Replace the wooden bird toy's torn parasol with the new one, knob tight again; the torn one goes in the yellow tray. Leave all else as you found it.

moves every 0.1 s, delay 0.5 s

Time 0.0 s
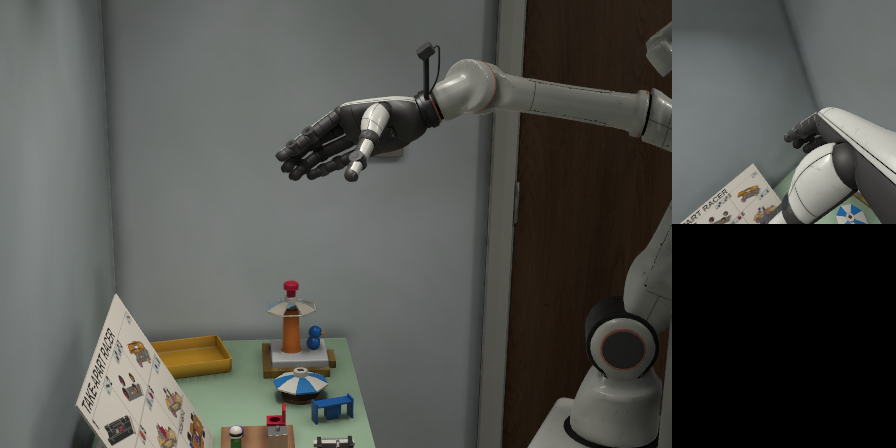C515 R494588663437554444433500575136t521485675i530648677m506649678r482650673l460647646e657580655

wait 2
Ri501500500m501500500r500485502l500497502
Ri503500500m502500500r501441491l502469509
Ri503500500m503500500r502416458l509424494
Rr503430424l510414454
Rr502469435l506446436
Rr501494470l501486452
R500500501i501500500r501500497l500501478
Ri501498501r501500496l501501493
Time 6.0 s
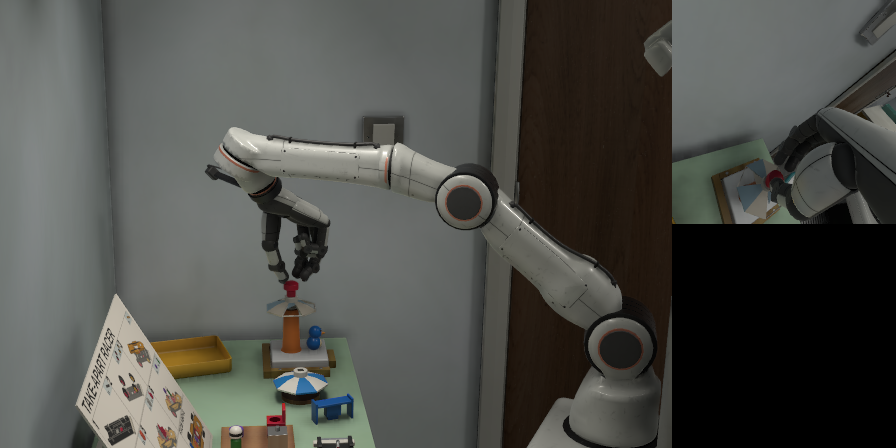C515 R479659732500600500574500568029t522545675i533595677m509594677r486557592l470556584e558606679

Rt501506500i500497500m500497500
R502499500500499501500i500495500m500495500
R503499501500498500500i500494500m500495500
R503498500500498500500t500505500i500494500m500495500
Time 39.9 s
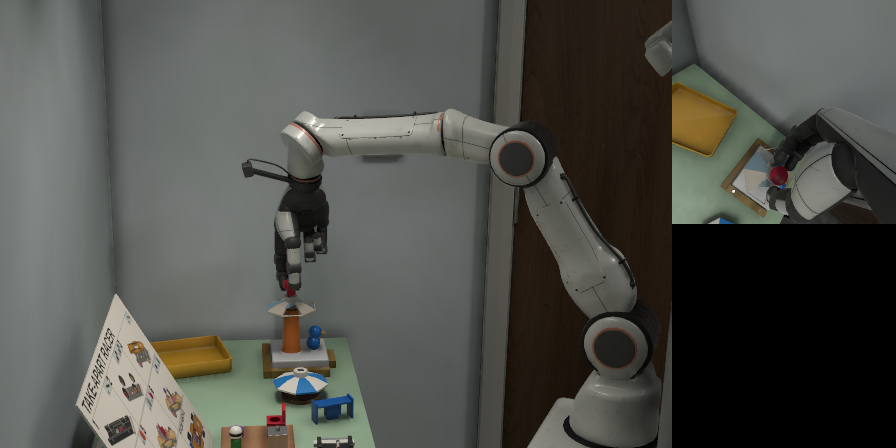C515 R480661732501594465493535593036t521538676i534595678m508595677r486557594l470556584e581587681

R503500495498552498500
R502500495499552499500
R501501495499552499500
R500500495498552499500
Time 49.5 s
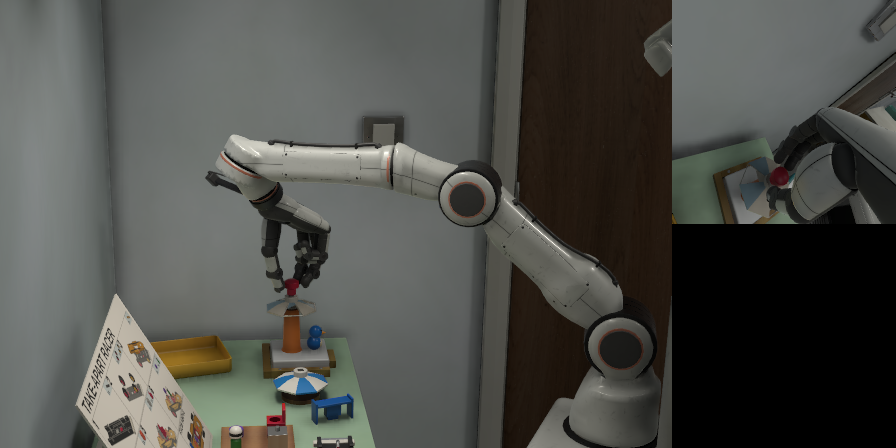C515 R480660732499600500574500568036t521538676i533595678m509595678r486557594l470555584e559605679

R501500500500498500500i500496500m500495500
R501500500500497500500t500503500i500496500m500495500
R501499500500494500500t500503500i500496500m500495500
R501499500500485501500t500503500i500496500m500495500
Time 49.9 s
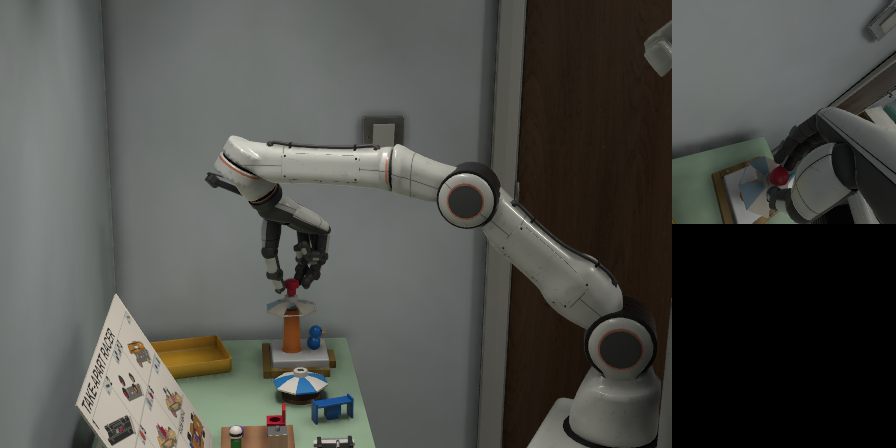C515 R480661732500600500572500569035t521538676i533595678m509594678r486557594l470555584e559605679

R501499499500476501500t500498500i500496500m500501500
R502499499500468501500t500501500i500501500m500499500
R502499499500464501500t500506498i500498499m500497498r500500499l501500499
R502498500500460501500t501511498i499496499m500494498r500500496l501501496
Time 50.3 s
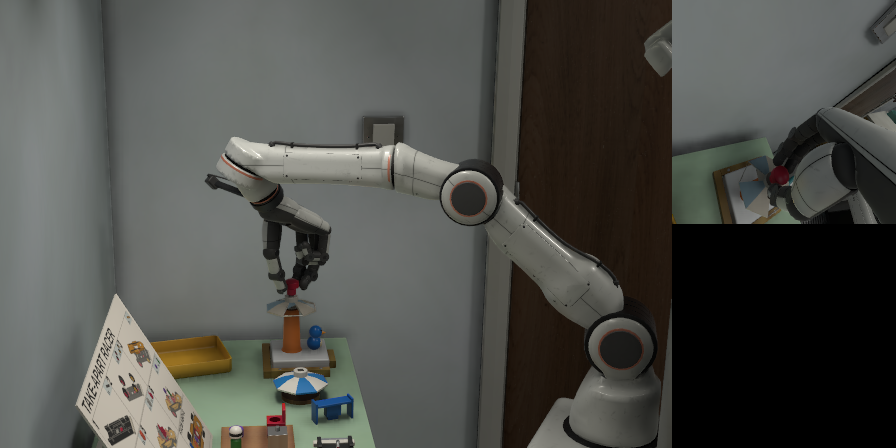C515 R480661732500600500568500573024t521543676i533588678m509588678r486557594l470555584e561603678

R502497501500457502500t501512497i499493498m499494497
R502496501500456502500r500500496l501501496
R502496502500455502500t500512497m500494498r500500496l501501497
R502496502500458503500r500501496l501501497
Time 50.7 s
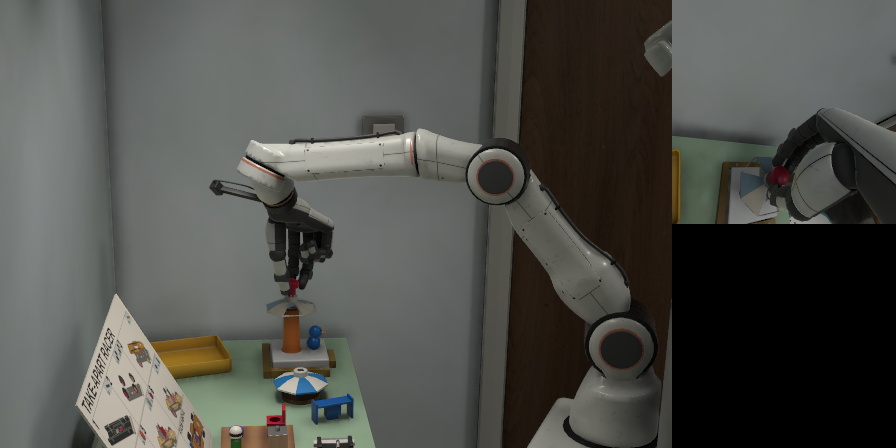C515 R480661731501600499531501595024t522543676i534588678m509587678r486557593l470555584e574590674

R502496502500462503500r500501496l500501497
R501498501500467502500r500501496l500501497
R501498501500471502500
R501498500500474502500r500501496l500501497
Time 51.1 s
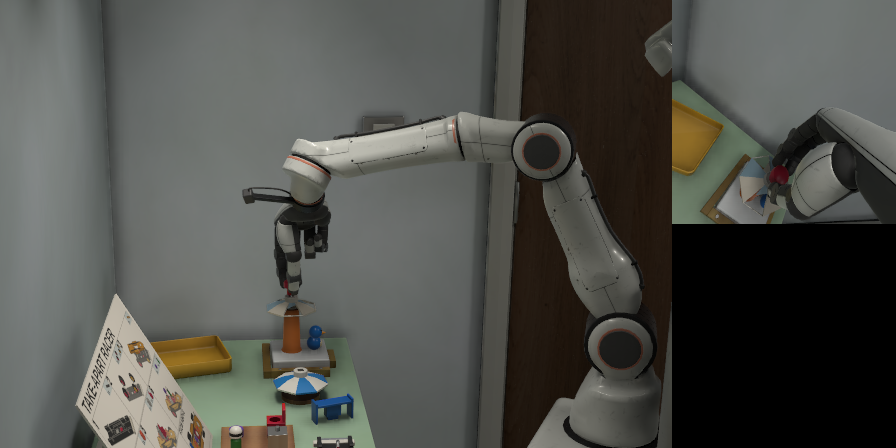C515 R480661731502600499474502596021t522544676i534587678m508585677r486557589l470556580e588582672

R501497501500477503500
R501498500499478502500
R501499500499478501500r499502498l500501499
R501499500499478501500
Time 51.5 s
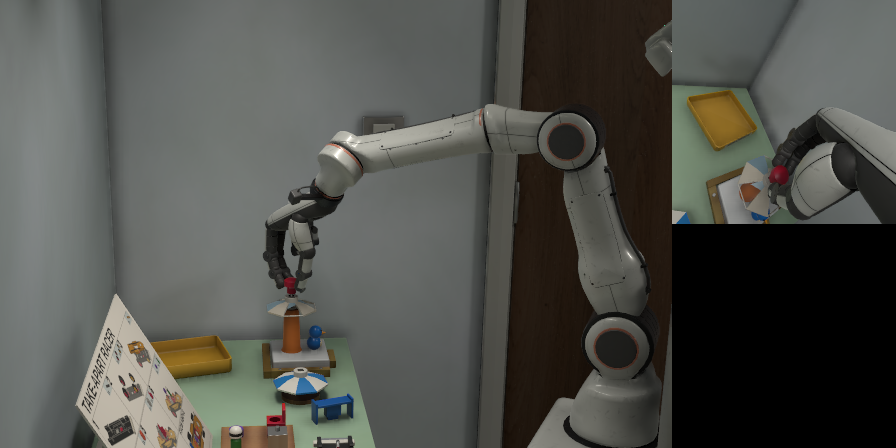C515 R480661732502600500428501569021t521544676i534587678m509585678r486558584l470558576e599578672

R501499500499477501500
R501499501499476501500
R501499500499474501500
R501498500499475501500
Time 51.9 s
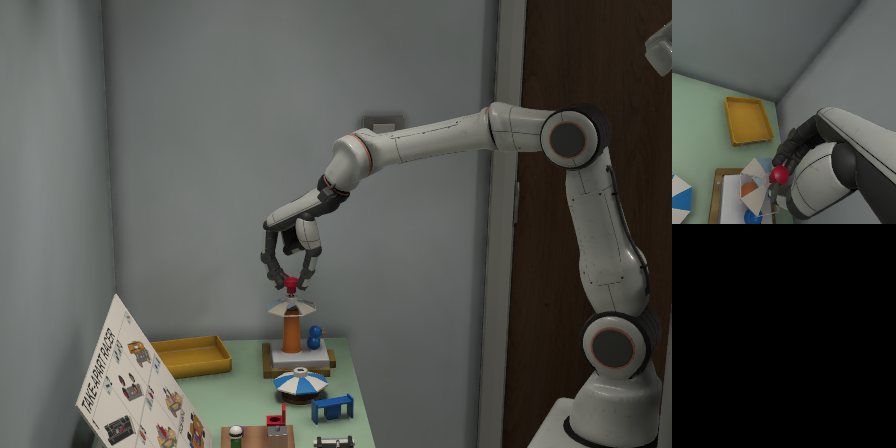C515 R480661732501600500407500536021t521544676i534587678m509585678r486559581l469559573e601578675

R502499500499477501500
R502497500499482501500
R501495501499489500500
R501495500499495500500
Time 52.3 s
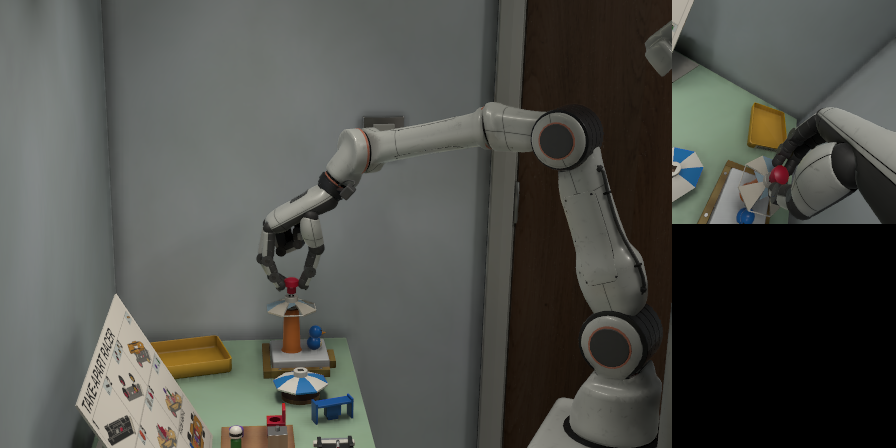C515 R480661732500600501400500500021t521544676i534587678m509585678r486560580l469560573e598580680

Rt501511497r500501499
Rt501508498i499496499m499497499
R501499500
R501498500
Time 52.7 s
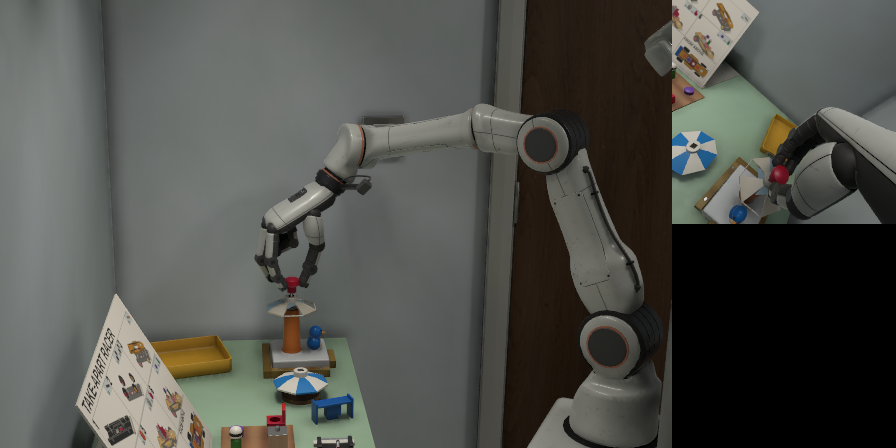C515 R480660732499600501403500475021t521544676i534587678m509585678r486560580l469560573e594582684

R500493498
R498485495500499501500
R491489484502497505500
R483503471504496509500
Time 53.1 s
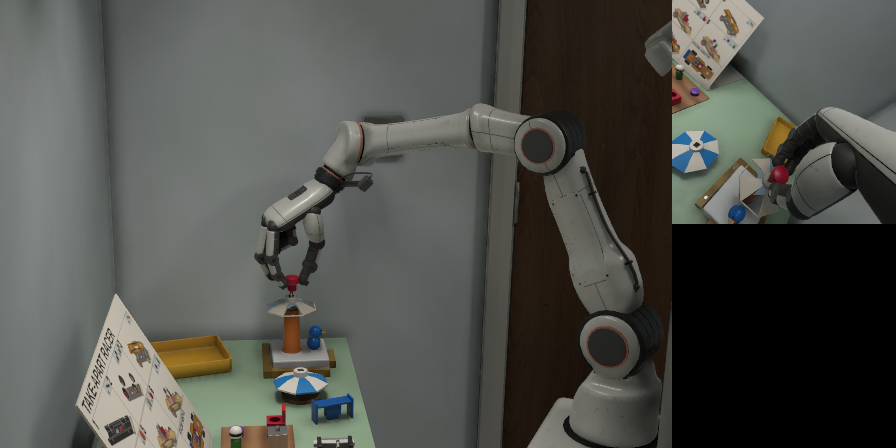C515 R480660732499600500404499473021t521544676i534587678m509586678r486561579l469560572e593583685

R477517462504496510500t501509498i499495499m500496499
R475523461503495509500t501511497i499494498
R475528462501495505500t501512497i499493498m500495498
R475531463499495501500
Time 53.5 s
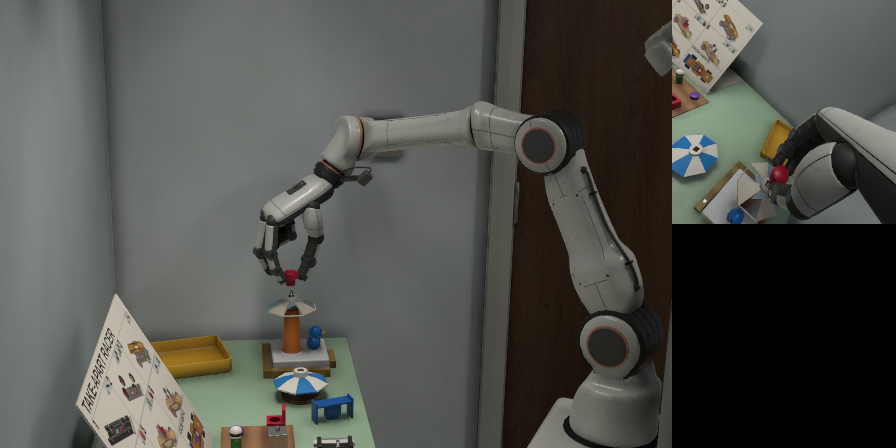C515 R479656730498600500404498472021t521544676i534587678m508586678r486561579l469560572e594582684

R475535465498495497500
R476538467498496494500
R478541471498496492500
R482544475498496493500
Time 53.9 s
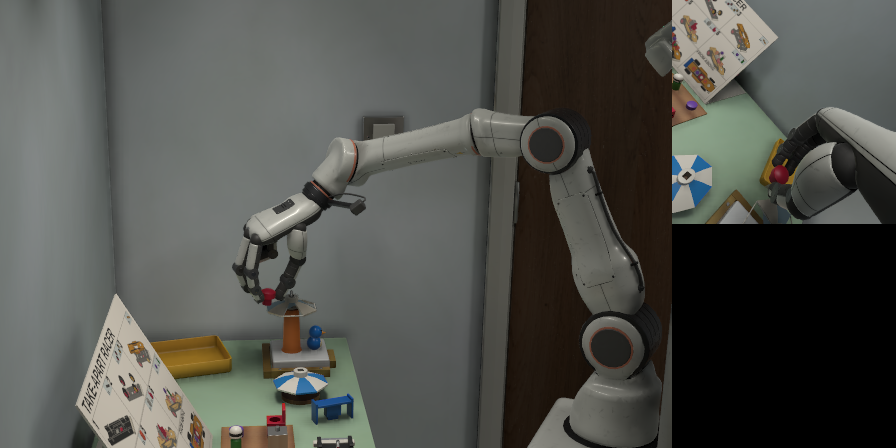C515 R467665713486599505407488464021t521544676i534587678m508585678r486561579l469560572e593581679

R488541484498498495500
R494534492499499498500
R498523497
R501516499
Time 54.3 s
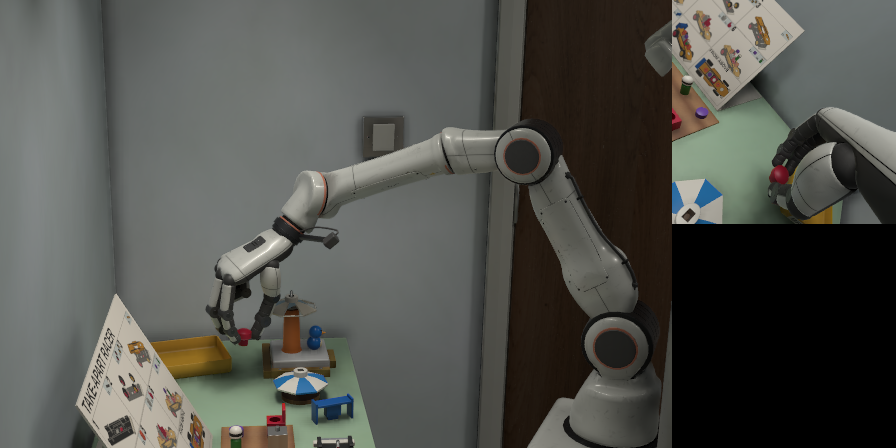C515 R457679700493600502409494459021t521544676i534587678m508585678r486561579l469560572e583586680

R501507500t500511497i499494498
R501502501500500500500t500508498i499495499m500497499
hold
hold
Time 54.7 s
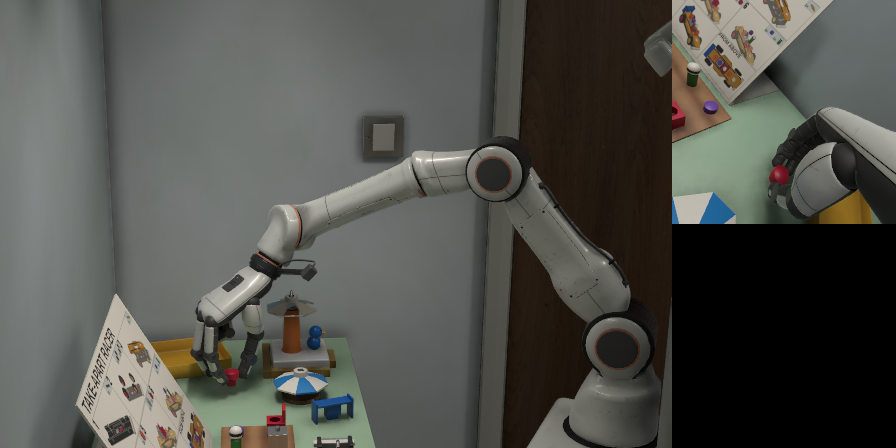C515 R453696694500600500410500456021t521544676i534587678m508585678r486561579l469560572e571594681

R501500500i499495498
hold
R501500500
hold
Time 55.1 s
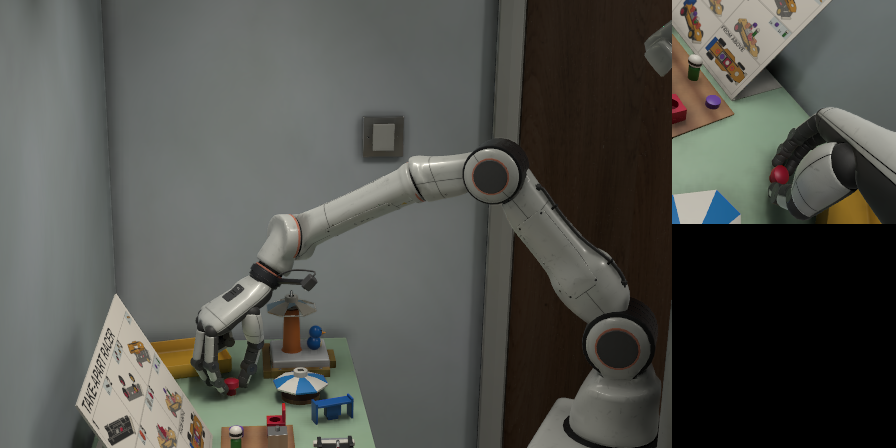C515 R453699694500600500410500456021t521544676i534587678m508586678r486561579l469560572e570595681

hold
Rt500504499i499498499m500498499
Rt500499500i500500501m500500501
Ri500501500m500501500
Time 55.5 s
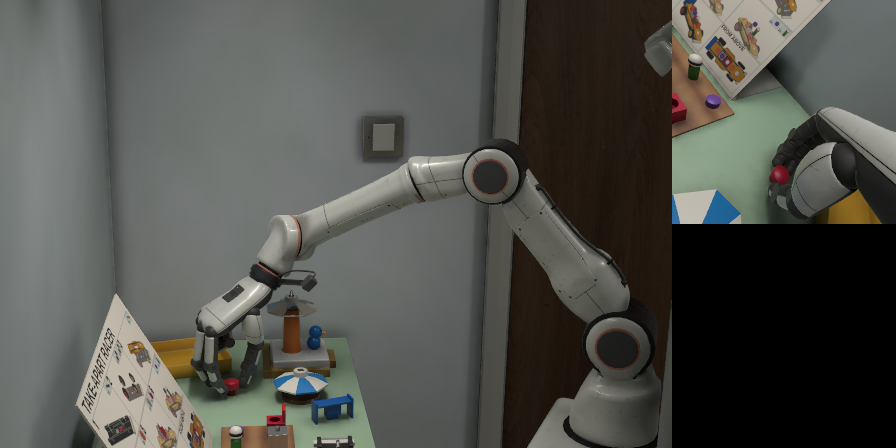C515 R453699694500600500410500456021t521544676i534587678m508586678r486561579l469560572e570595681

Rt500499500i500501500m500502500
Rt500498500i500502499m500503499
Rt500497500i500503500m500503500
R501499500t500492500i500508500m500510500r500500504l501497503
Rt500495500r500498505l500498504
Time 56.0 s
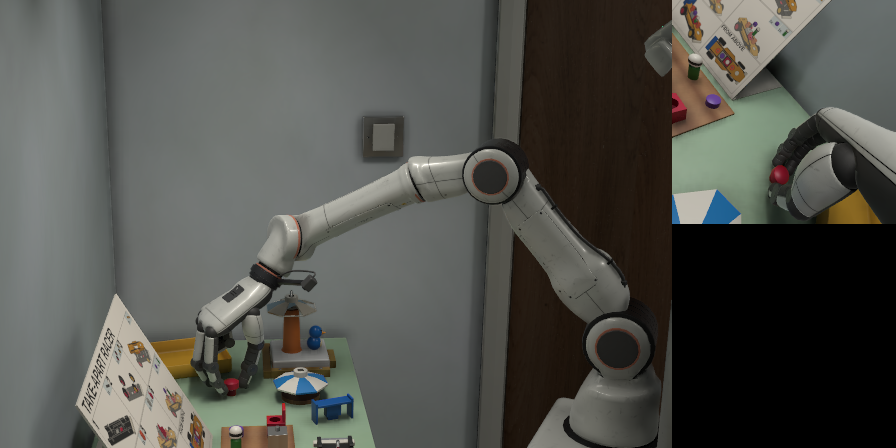C515 R453699694500600500410500456024t521542676i534588679m508586679r486561579l469560572e570595681

Rm500506500r500497510l501497508
Rl500499505
R501494500r500500505
R501485500r500500503l501500502
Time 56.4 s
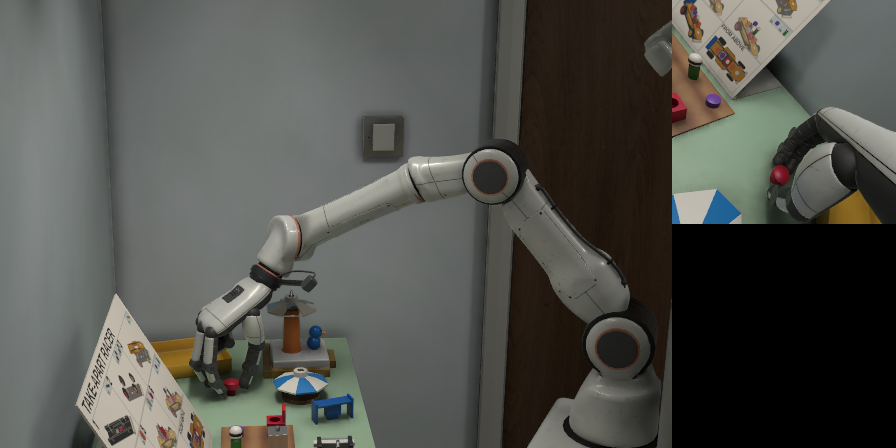C515 R453699694500600500410500456032t521539676i534592678m508591678r486561580l469559573e570595681

R502474502500501501500r500500503l501500502
R504465504500501502500l501500502
R509458510501502504500r500499502l500500502
R514456517501503506500
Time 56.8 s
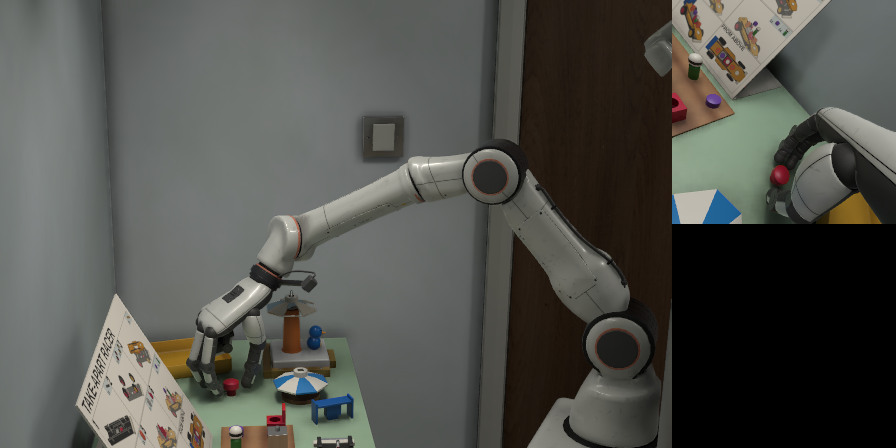C515 R453699694500600500410500456040t521536676i534597678m508597678r486558589l469556580e570595681

R519457523501505507500l501499502
R522460528502506507500
R524464531502506506500
R525468533501506503500
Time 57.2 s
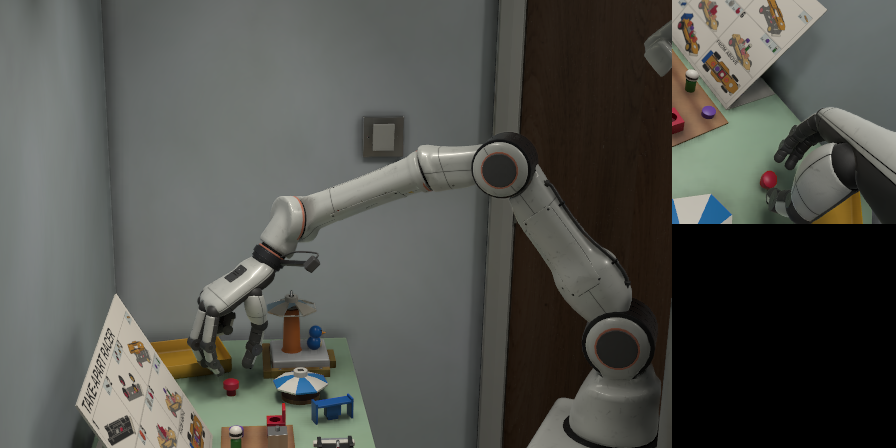C515 R454685696496600501409497458040t521536676i534597678m508597678r486557593l469556583e577590680

R526472537500507499500
R526477539498508495500
R526486540497508491500
R524500539496507488500
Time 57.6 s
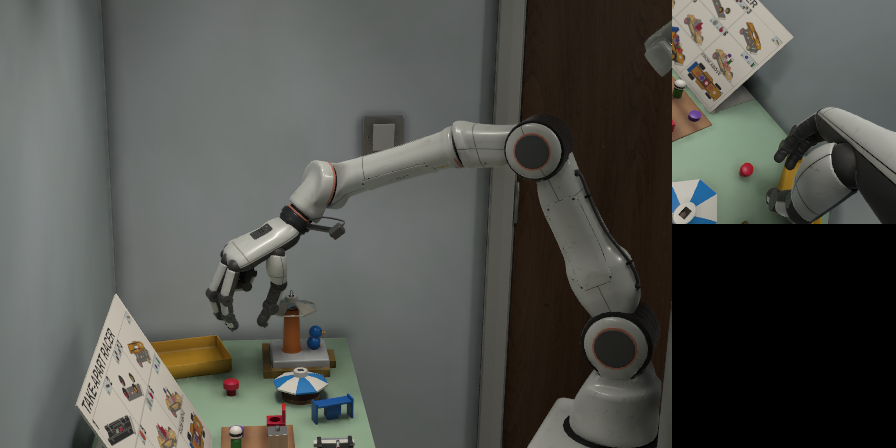C515 R463667708485599504407488465040t521536676i534597678m508597678r486557594l470555585e591582678

R518513530496505490500
R510522515498503494500
R503522503
R501516499
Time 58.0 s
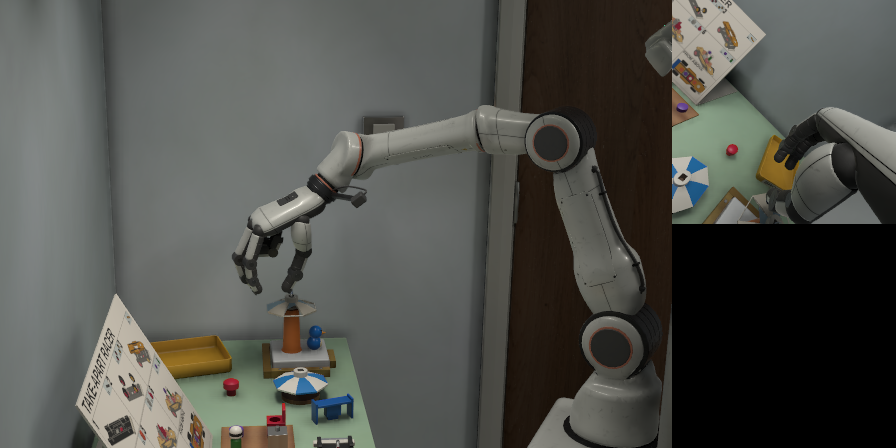C515 R472658722488599503404490474040t521536676i534597678m508597678r486557594l470555585e596580679

R501509499501500500500
hold
hold
hold
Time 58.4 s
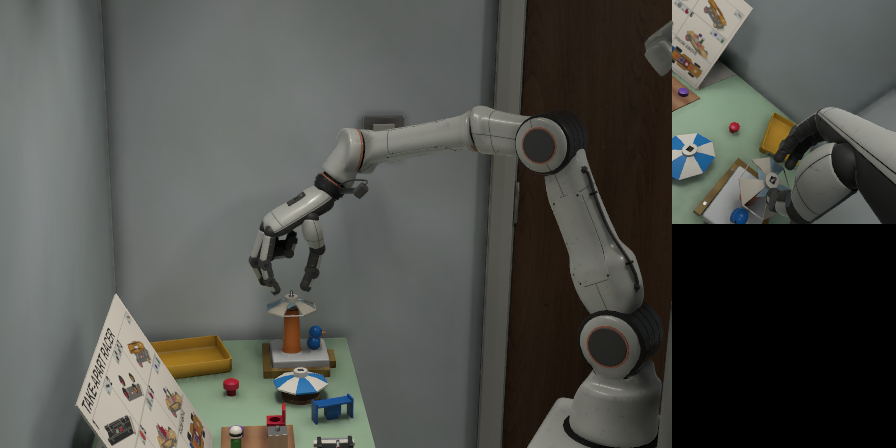C515 R479665732500600499402500481040t521536676i534597678m508597678r486557594l470555585e593582684

hold
Rt501504500i500495500m501495500
hold
Rt500504500i500495500m500495500
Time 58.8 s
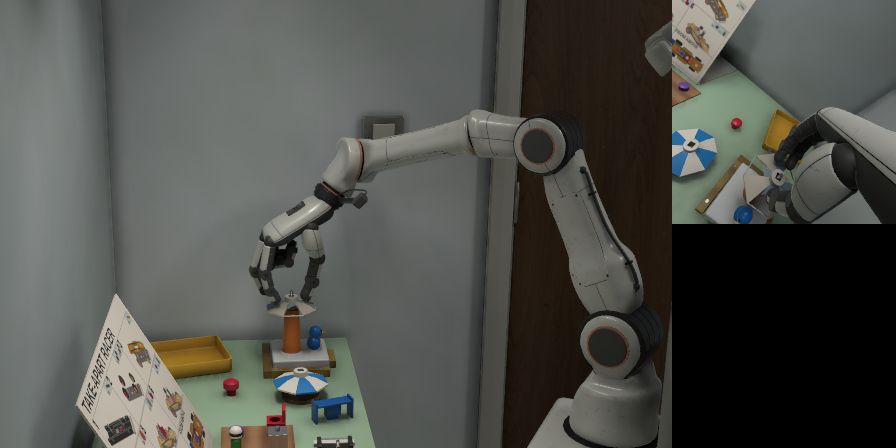C515 R479668732500600500402500481040t521536676i534597678m508597678r486557594l470555585e593582684

Rt500503500i500495500m500495500
Rt500503500i500495500m500495500
Rt500503500i500495500m500495500
Rt500504500i500495500m500495500
Rt500499500i500495500m500495500
Ri500495500m500494500
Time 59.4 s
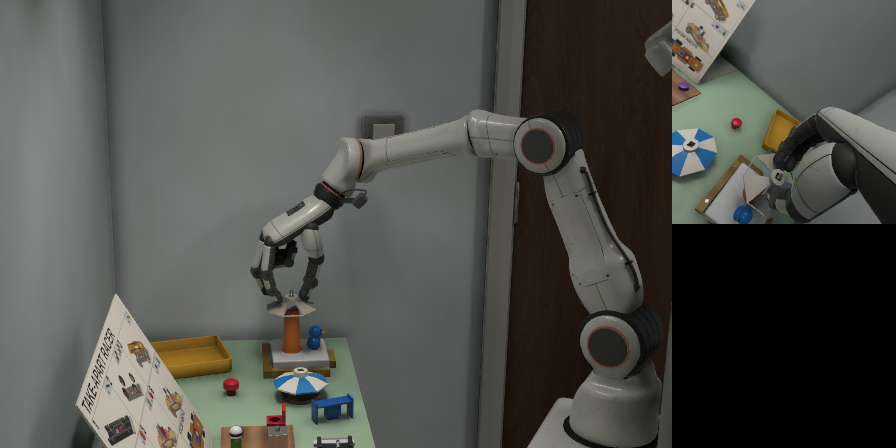C515 R479668732500600500402500481031t521540676i534592678m509592678r486557594l470555585e593582684

Ri500495500m500494500
Ri500494500m500494500
R501501500i500500499m500494499
Rm500494499
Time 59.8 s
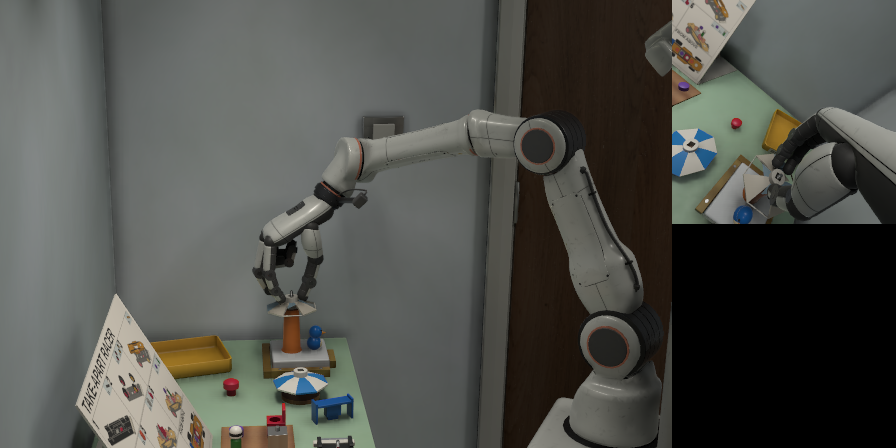C515 R479667732500600500402500481022t521542677i534585678m509586678r486557594l470555585e593582684

Rm500494499
Rt500507499i499496500m499498499l500500499
Rt501513497i499493499m499497498r500501496l500501497
Rt501517496i498491498m499495497r500500496l501500496
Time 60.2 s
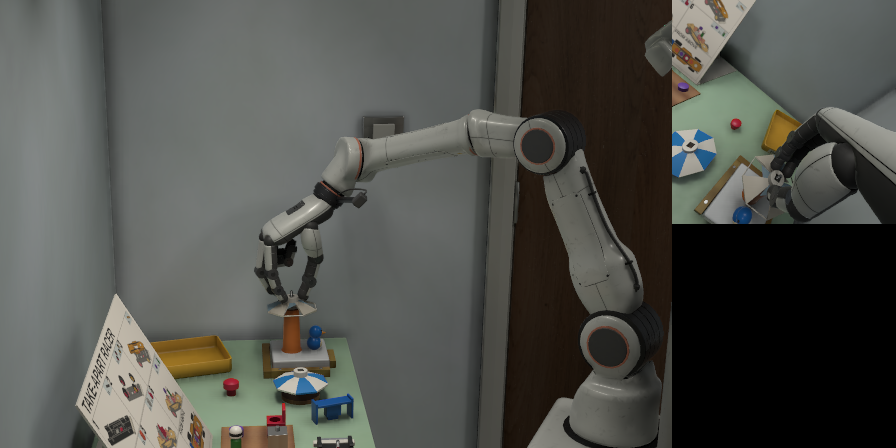C515 R479667732499600500402499481020t521540677i534581679m509581679r486557594l470555585e593582684

R502501500t501515496r500500496l501501496
R502498500m500494498r500500496l501501496
R502492500r500500496
R502486500t501512498m500495498r500501496l500501497
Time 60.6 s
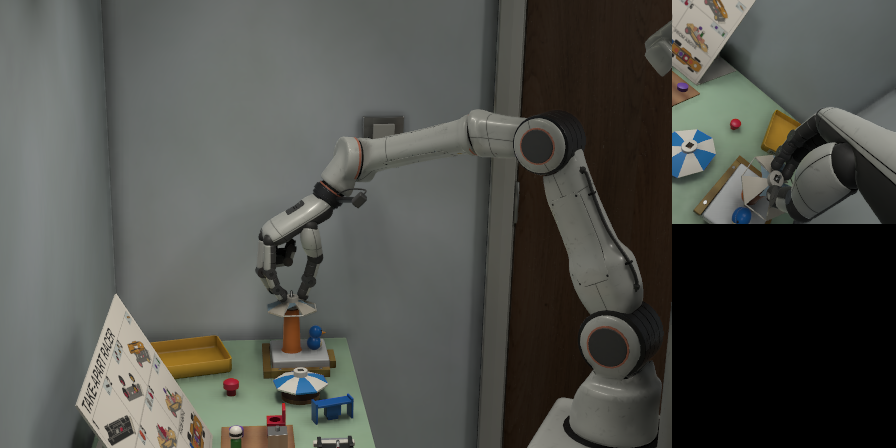C515 R479667732499600500402499481017t521540677i534580678m509578678r486557594l470555584e593583684

R501481499t502508499i499493498m500497498r500501496l500501497
R500478499m500498499r500501496l500501497
R498470500500500501500t500501500i501499500m500498500r499501497l500501497
R487470499502500505500t499496502i501503502m500502502r499499510l500498509
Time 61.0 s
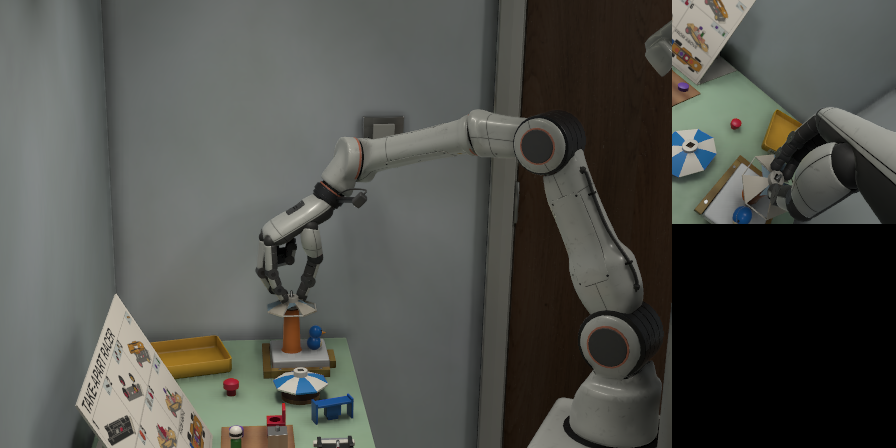C515 R479667732500600500402500481015t521543676i534580678m509578678r486557588l470557579e593582684

R470481497505500510500t499500502i501500502m500500502
R459496495505500512500
R473502496503500508500t500505500i500498500
R492502499t500506500
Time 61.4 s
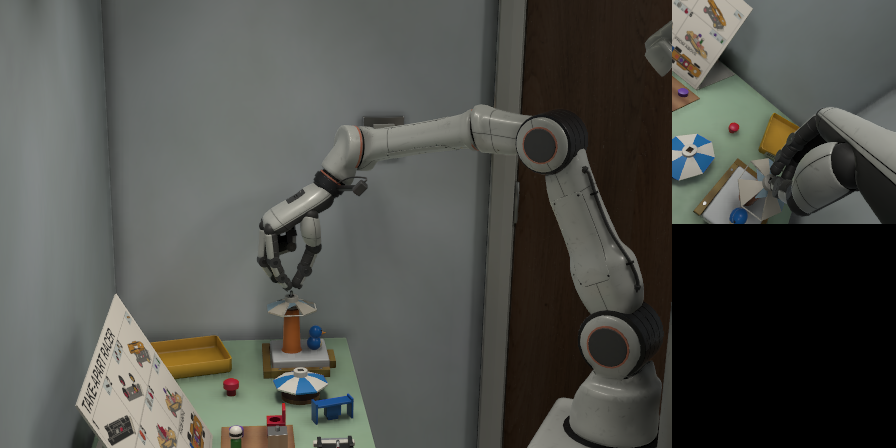C515 R479658732500600500402499481000t522552675i532573676m509573676r486558583l470558575e594582683

Rt500505500
R501499500t500505500
Rt500502499i500499499m500499499
R501499500t500505498i499497499m500497499r500501499l501500499
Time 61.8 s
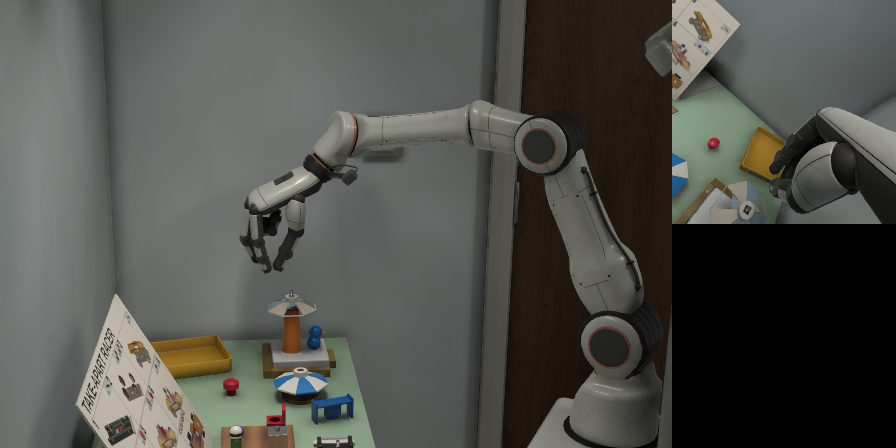C515 R465652731487599505403489481000t521552677i534573678m509573678r485557593l469556584e591583683

R506501500499500498500t500500499i500501500m500502499
R512504501499500497500t500490500i500512501m500513500r501500500l501500500
R515506501499500496500t500481501i501520501m501524502r500500501
R517506501498500495500t500481501i500520500m500520501
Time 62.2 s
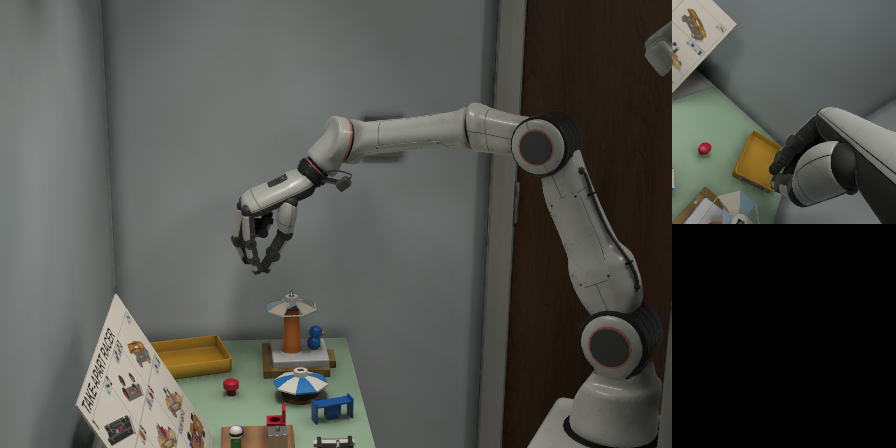C515 R465652731486599506403487481000t522557677i534573678m509573678r485557593l469556584e592583683

R516506501498500495500
R516507502498500495500
R516507501498500495500i500502500
R515508501498500496500
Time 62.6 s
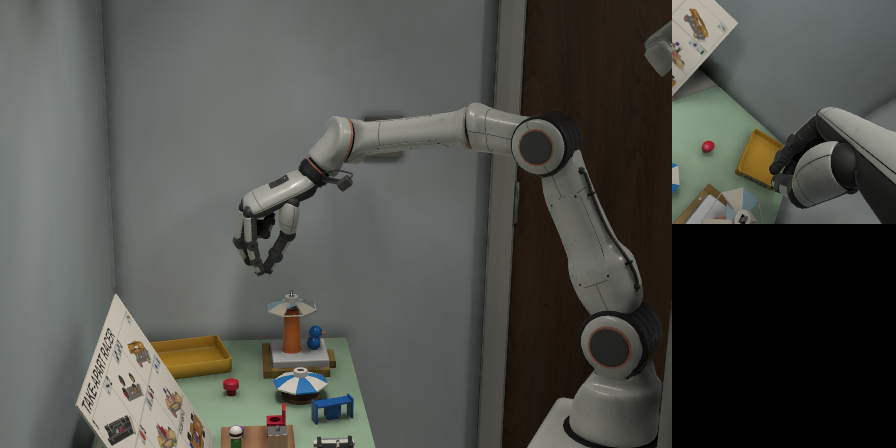C515 R468654731489599505402490481006t521553676i534579678m509580677r486557593l470556584e593582683

R511510501499500497500
R507514500
R504516500
R502514500500500499500
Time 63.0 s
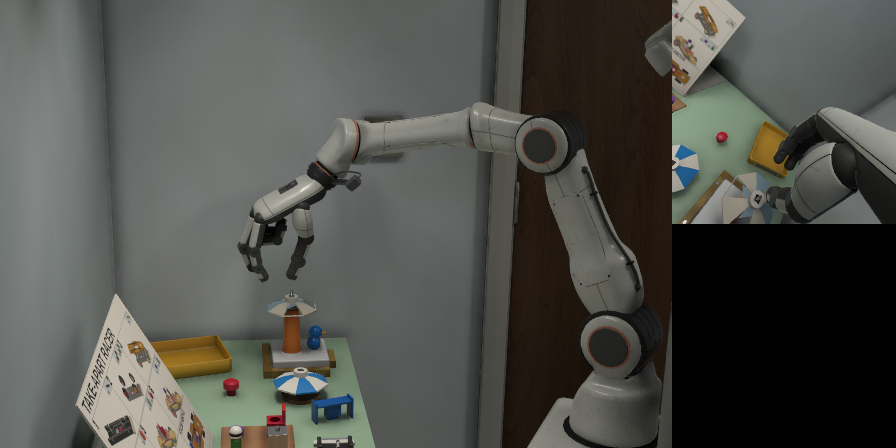C515 R475657731496600502402496481037t521537677i534595678m509596678r486557593l470556584e594582683

R501511500
R501509500
R501505500
hold
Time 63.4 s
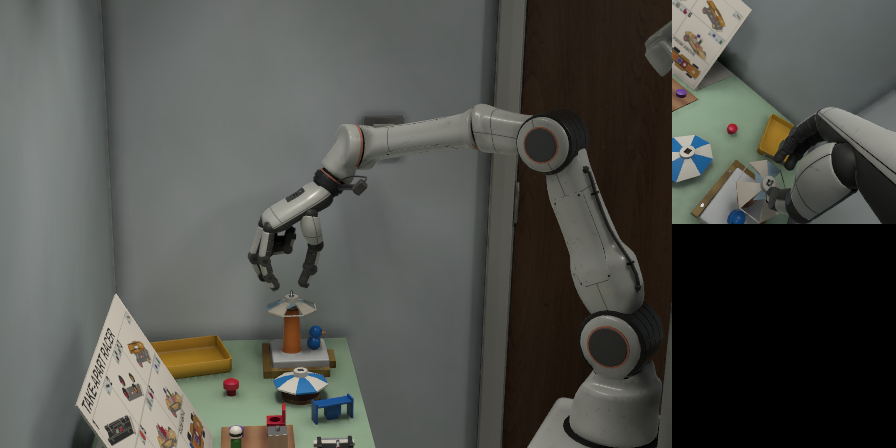C515 R479663731499600500402499481038t521537677i534596678m509596678r486557593l470556584e594582684

hold
Rt500503500i500498500m500498500
Rt500506500i500495500m500495500
Rt500506500i500495500m500495500
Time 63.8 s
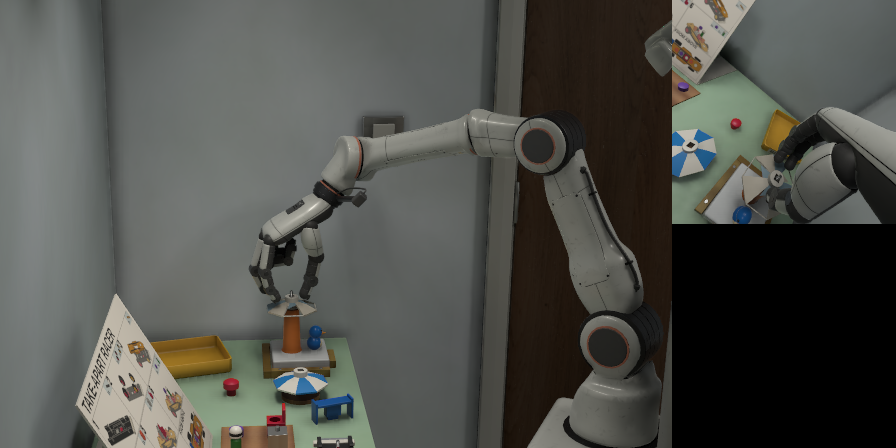C515 R479668732500600500402500481038t521537677i534596678m509596678r486557593l470556584e593582684

Rt500505500i500495500m500494500
Rt500505500i500495500m500494500
Rt500500499i500495500m500494500
Ri500494500m500494500
Ri500494500m500494500
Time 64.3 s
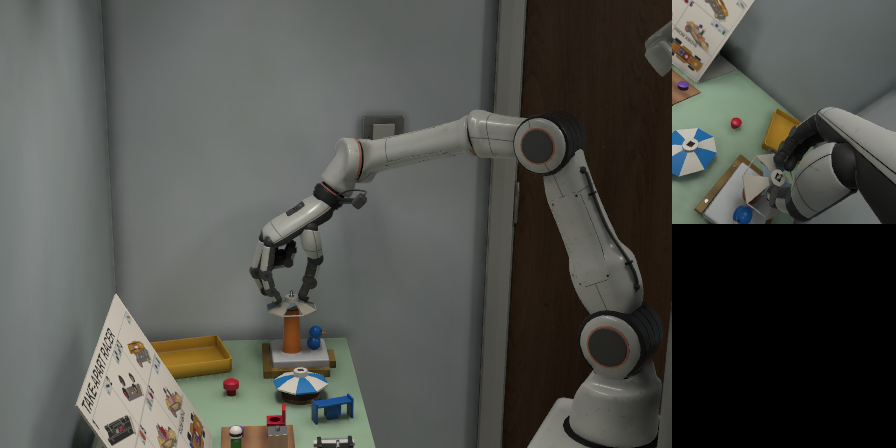C515 R479668732500600500402500481031t522540677i534593678m509593678r486557593l470556584e593582684

Ri500494500m500494500
Ri500494500m500494500
Ri500499499m500494499
Rt500501500m500494499
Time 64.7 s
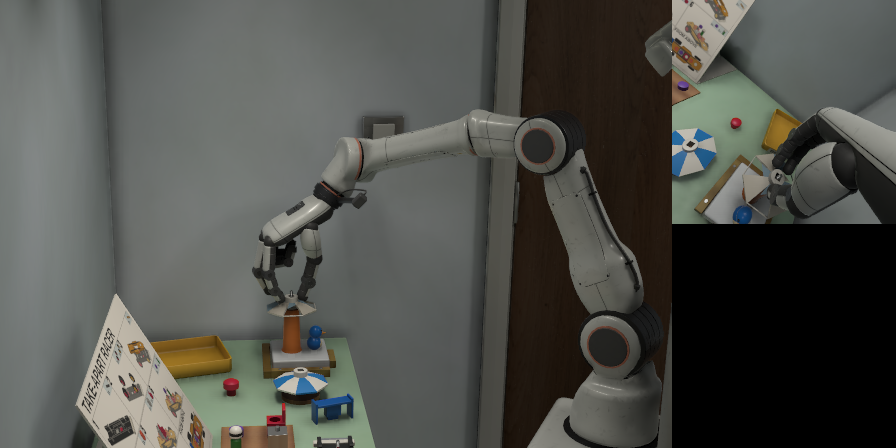C515 R479667732500600500402500481023t522541677i534586678m509585678r486557593l470556584e593582684

Rm500495500
Rt500506499i499496499m500499499
Rt501512498i499494499m499497498r500500497l500500497
Rt501516496i499492498m499495496r500500496
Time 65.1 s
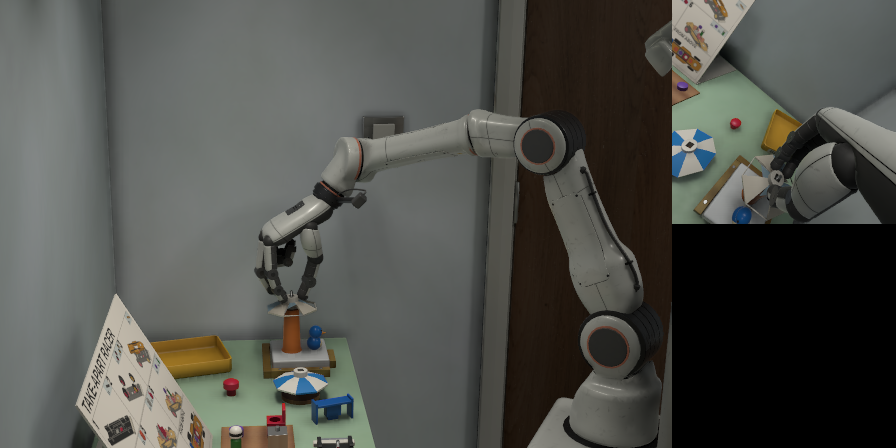C515 R479667732500600500402500481019t521540677i534581679m509579678r486557593l470556584e593582684

Rr500500496l501501496
Ri498491498m500494498r500500496l501501496
Rr500501496
Ri498491497r500501496l500501497
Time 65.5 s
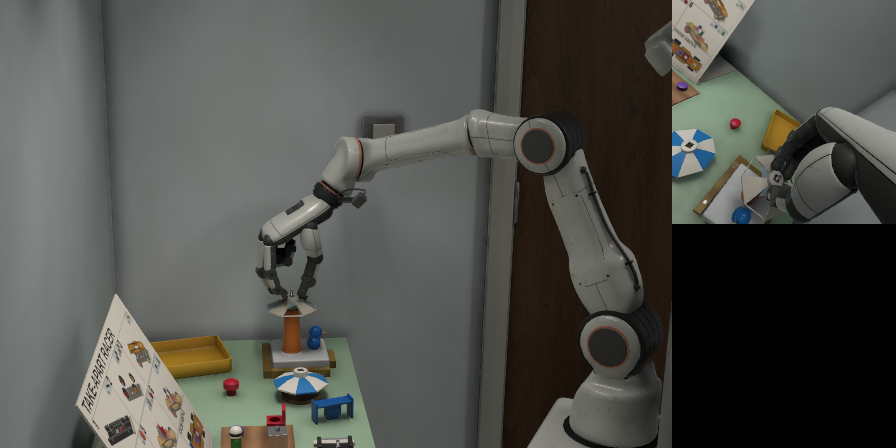C515 R479667732500600500402500481017t521540677i534580678m509578678r486557593l470556584e593582684

Rt502514497r500501496l500501497
hold
R502499499r500501496l500501497
R502497499
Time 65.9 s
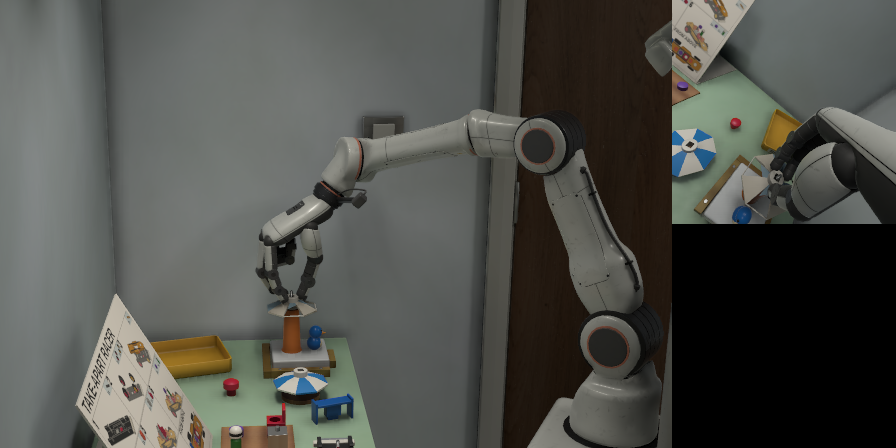C515 R479667732500600500402500481015t521542676i534580679m509577677r486557587l470557578e593582684

R501493500r500501497l500501497
R501491500r499502498
R501493500
hold
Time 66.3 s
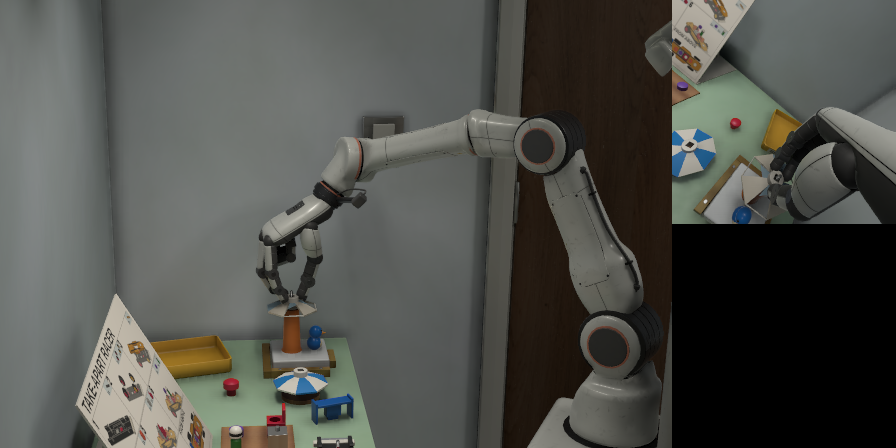C515 R479667732500600500402500481015t521542677i534580678m509576678r486558583l469558575e593582684

hold
R501493500
R501488500
R501484500
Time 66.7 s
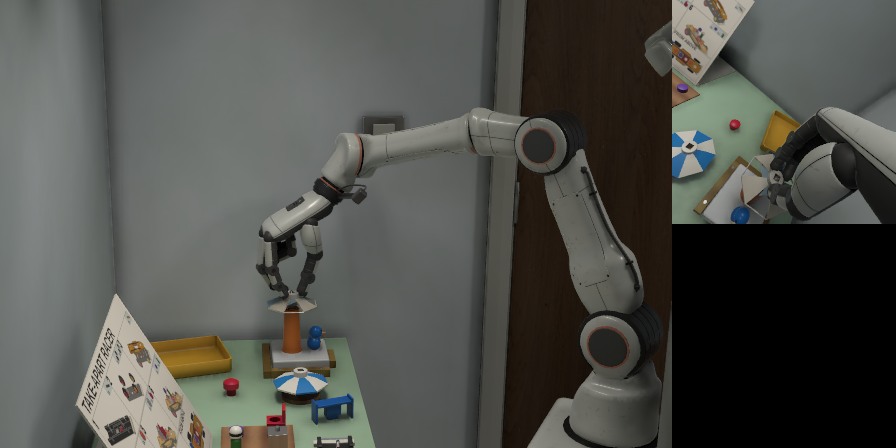C515 R479665732500600500402500481015t521542677i534580678m509576678r486560580l469559572e594582684

R500482499
R494479499501500503500
R486479498502500505500
R472487497504500509500
